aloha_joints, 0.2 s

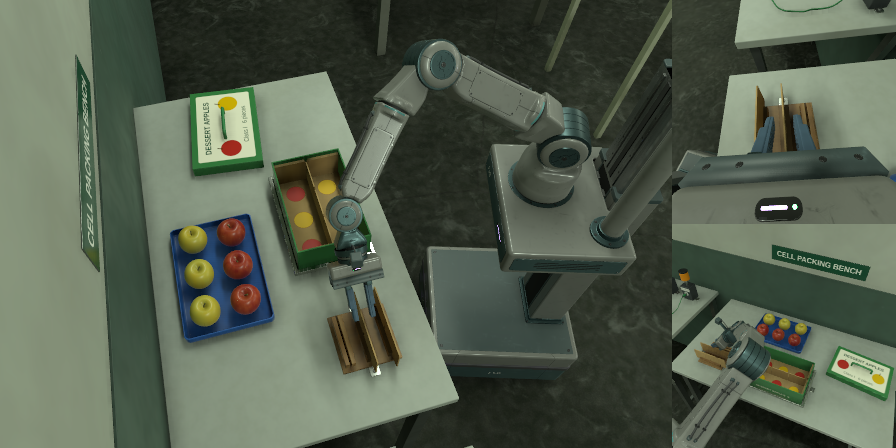R joints 7 56 49 95 12 36 87, 510 385 114, -22 68 -70, 95 30 0, 26. Torso joints 536. Base. Camera 554 883 1205, 2 -55 -83, -100 -4 0
[0.125, 0.978, 0.851, 1.653, 0.205, 0.631, 1.510, 0.24, 0.536, 0.000, 0.000, 0.000]

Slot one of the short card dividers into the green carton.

[0.115, 0.979, 0.851, 1.654, 0.208, 0.620, 1.514, 0.24, 0.536, 0.000, 0.000, 0.000]
